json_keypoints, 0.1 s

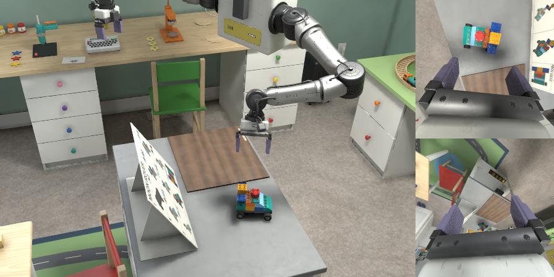R 526 -347 437, 6 10 -99, -97 -22 -8, 94. L 497 414 229, 32 26 -91, 64 -77 1, 94. Base. Camera 1530 1174 1206, -58 -55 -59, -69 72 1
{"right": {"points": [519.2, -358.9, 556.3, 581.8, -334.5, 441.7, 471.0, -359.7, 432.5]}, "left": {"points": [458.1, 382.0, 337.8, 533.6, 369.8, 229.1, 460.5, 457.3, 228.3]}, "base": [0.0, 0.0, 0.000]}

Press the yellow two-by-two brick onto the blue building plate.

{"done": true}
